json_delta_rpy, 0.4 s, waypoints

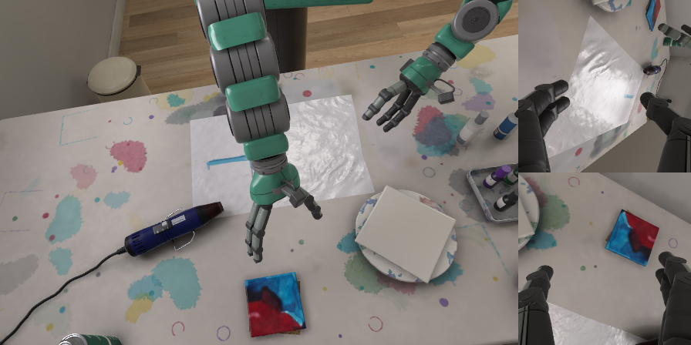R 906 30 849, 48 17 -86, 60 -78 18, 126, tips 0 -75 146, 12 74 146, -12 74 147. L 638 228 845, 43 -63 -64, 36 -53 76, 89, tips 0 54 145, 12 -52 147, -12 -53 147. Camera 1101 48 1439, -48 -12 -87, -6 99 -10

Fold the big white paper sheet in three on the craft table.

{"right": {"position": {"x": -105.7, "y": 25.0, "z": -14.7}, "rotation": {"roll": -7.9, "pitch": 10.8, "yaw": 22.3}, "thumb": {"thumb_x": 0.0, "thumb_y": 0.1, "thumb_z": 0.5}, "index": {"index_x": 0.0, "index_y": -0.1, "index_z": 0.1}, "middle": {"middle_x": 0.0, "middle_y": -0.1, "middle_z": 0.1}}, "left": {"position": {"x": -0.1, "y": 0.1, "z": 0.0}, "thumb": {"thumb_x": 0.0, "thumb_y": 0.9, "thumb_z": 0.0}, "index": {"index_x": 0.0, "index_y": -0.4, "index_z": 0.0}, "middle": {"middle_x": 0.0, "middle_y": -0.2, "middle_z": -0.5}}}
